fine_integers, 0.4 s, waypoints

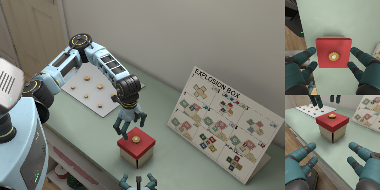R 435 40 95, -6 90 -42, 100 6 0, 68, tips 19 -42 127, 19 42 127, -19 42 127, -19 -42 127. L 402 236 153, 1 -1 -100, 67 75 0, 73, tips 19 46 129, 19 -43 128, -19 -43 128, -19 43 128. Base. Camera 462 -608 1121, -1 73 -68, 100 2 0
43520,4012,9544,-14692,-15587,-9321,6752,1857,-4193,12731,1857,4178,12748,-1857,4205,12731,-1857,-4227,12734,40216,23590,15296,11170,29249,-24,7263,1856,4614,12920,1857,-4269,12829,-1857,-4322,12809,-1857,4340,12829,0,0,0

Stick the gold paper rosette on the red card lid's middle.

43524,4072,9527,-14704,-15592,-9313,6743,1857,-4177,12704,1857,4175,12690,-1857,4232,12697,-1857,-4232,12726,37896,27665,17618,11207,29346,-1,7972,1854,4734,13118,1857,-4802,13077,-1857,-4839,13082,-1857,4770,13078,1,7,-5
